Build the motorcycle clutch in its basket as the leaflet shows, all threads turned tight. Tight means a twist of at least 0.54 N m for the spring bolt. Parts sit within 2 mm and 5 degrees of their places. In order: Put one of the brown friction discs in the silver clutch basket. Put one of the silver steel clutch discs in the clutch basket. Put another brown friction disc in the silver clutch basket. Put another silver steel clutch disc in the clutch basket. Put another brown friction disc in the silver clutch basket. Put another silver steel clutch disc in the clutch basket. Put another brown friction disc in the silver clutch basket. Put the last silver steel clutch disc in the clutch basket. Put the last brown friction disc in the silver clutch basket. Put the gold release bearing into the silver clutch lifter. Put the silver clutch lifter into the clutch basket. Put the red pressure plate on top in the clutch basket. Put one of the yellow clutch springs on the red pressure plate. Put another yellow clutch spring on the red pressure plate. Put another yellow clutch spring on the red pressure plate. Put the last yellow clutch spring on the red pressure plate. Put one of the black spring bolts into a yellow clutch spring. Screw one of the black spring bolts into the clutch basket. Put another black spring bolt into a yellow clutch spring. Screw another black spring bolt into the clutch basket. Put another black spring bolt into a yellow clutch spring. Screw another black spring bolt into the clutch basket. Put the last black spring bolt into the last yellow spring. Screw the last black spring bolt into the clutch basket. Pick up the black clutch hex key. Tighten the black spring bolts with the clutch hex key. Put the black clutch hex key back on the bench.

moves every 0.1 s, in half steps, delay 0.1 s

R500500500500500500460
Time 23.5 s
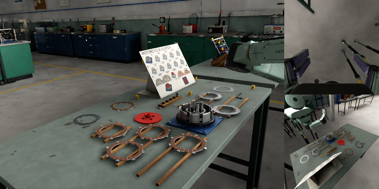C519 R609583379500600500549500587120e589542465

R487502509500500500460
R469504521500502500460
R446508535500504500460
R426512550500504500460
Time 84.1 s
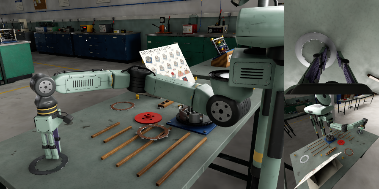C519 R419613435500600500515500599030e495563482

R488504433e478498462
R488504433
R490504433
R490504433
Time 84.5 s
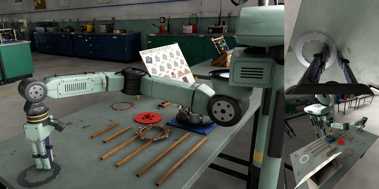C519 R417613421500600500515500599030e490562473

R491504435
R492504442e484498460
R492504453e487498466
R494504471e494500481
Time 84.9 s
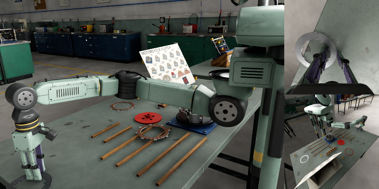C519 R415613408500600500515500599030e485562463

hold
hold
hold
R499482496500502500500
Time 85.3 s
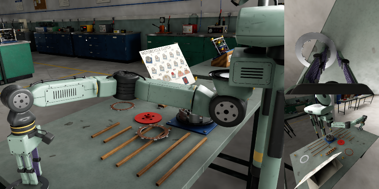C519 R414613404500600500515500599030e484562460

R496462489500506500500
R485458464500520500500
R475468436500534500500
R468482421500542500500
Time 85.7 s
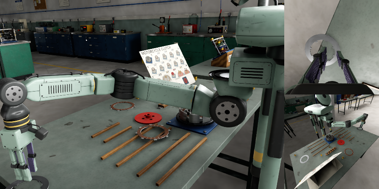C519 R411606396501600500529500596030e482559451

R468490421500542502500e486490403
R475494436500534502500e493490418
R481494455500526502500
R489498476
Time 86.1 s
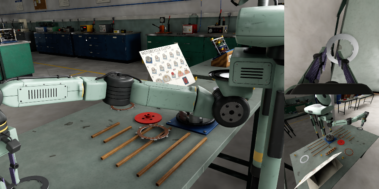C519 R406604383501600500552500586030e480557435

R496500493500504502500
hold
hold
hold
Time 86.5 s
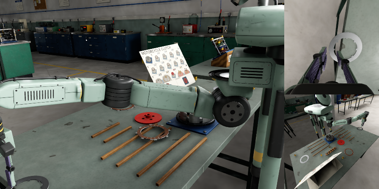C519 R405604381500600500555500584030e480557430

R500514500
R500528500
R502538500
R502536500
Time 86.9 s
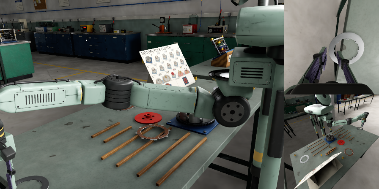C519 R405609381500600500555500584030e479560432

R502530500
R500522500
R500512500
R500504500
